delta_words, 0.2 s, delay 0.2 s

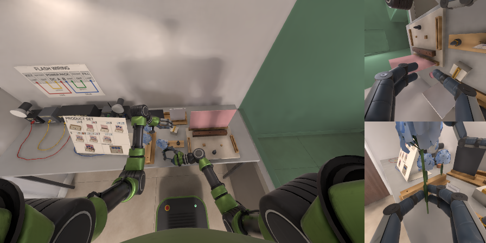R -117 770 326, -83 25 50, 51 -2 86, 3, tips 0 -9 144, 12 11 146, -12 12 146. L -87 676 466, 82 56 9, -57 81 16, 29, tips 0 24 146, 12 -22 146, -12 -22 146. Base. Camera 1669, 0 80 60, 100 0 0

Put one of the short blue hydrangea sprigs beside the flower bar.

R right 0 close 3t500510496i500491496m500493497 L left 41 up 5 near 21 tipnear 8 ccw 15 tipright 13 open 1i500500500m500500500 B500500500
